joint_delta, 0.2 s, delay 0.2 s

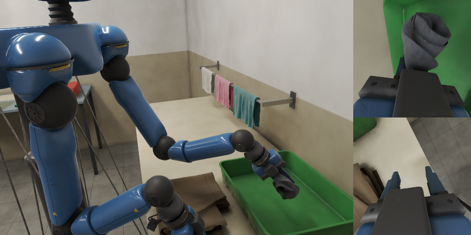R joints 6 -13 136 3 -95 -5, 426 -244 115, 47 -1 -88, 0 -100 0, 60. L joints -22 27 86 -17 -72 -67, 702 35 148, 69 2 -73, -73 -3 -69, 18. Torso joints 647. Base. Camera 459 -752 702, -14 92 -36, 99 13 -7

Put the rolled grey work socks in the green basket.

L519552356520656462495 B500500500
